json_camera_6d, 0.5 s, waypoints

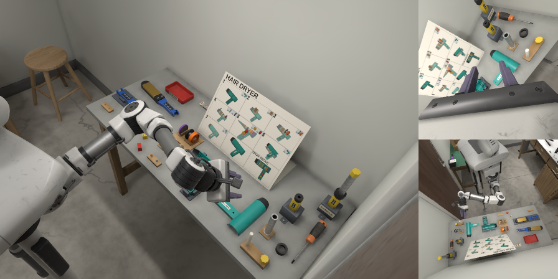R 82 139 907, 60 26 76, 0 95 -32, 47. Base. Camera 1021, 7 -66 -75
{"arm": {"position": [0.082, 0.139, 0.907], "rotation": [0.802, -0.190, -0.566, -0.003, 0.947, -0.321], "gripper": 0.047}, "base": [0.000, 0.000, 0.000]}

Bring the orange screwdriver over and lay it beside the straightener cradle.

{"arm": {"position": [0.062, 0.165, 0.908], "rotation": [0.689, -0.687, -0.232, 0.490, 0.677, -0.550], "gripper": 0.047}, "base": [0.000, 0.000, 0.000]}
